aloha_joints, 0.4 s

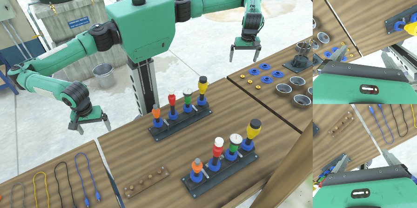R joints 80 79 -73 111 -89 97 -124, 490 -461 322, 1 1 -100, -41 -91 -1, 108. L joints 94 72 -89 119 94 -94 11, 479 364 322, 0 -1 -100, -60 -80 1, 110. Torso joints 774. Base. Camera 1093 -414 983, -64 26 -72, 48 87 -11
[1.642, 1.258, -1.546, 2.085, 1.642, -1.636, 0.191, 1.00, 1.401, 1.383, -1.276, 1.944, -1.552, 1.690, -2.157, 0.98, 0.774, 0.000, 0.000, 0.000]

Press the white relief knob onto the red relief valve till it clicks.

[1.632, 1.372, -1.549, 1.956, 1.615, -1.642, -0.051, 1.00, 1.396, 1.383, -1.280, 1.943, -1.556, 1.683, -2.158, 0.98, 0.777, 0.000, 0.000, 0.000]
